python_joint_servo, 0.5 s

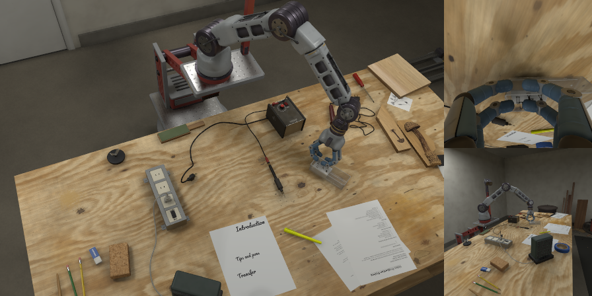R joints -25 46 84 -25 52 13, 896 194 32, 14 -30 -94, 89 45 -1, 13, tips 18 -15 130, 18 14 131, -18 14 131, -18 -14 130. Torso joints 436. Camera 1566 -579 1380, -52 26 -81, 40 92 4
arm.servo_j([-0.429, 0.808, 1.460, -0.438, 0.916, 0.234])
arm.gripper.move(0.013)
arm.move_thumb(0.018, -0.015, 0.130)
arm.move_index(0.018, 0.014, 0.131)
arm.move_middle(-0.018, 0.014, 0.131)
arm.move_ring(-0.018, -0.014, 0.130)
torso.move(0.436)

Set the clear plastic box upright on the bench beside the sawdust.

arm.servo_j([-0.430, 0.760, 1.440, -0.417, 0.978, 0.200])
arm.move_thumb(0.018, -0.015, 0.131)
arm.move_ring(-0.018, -0.015, 0.131)
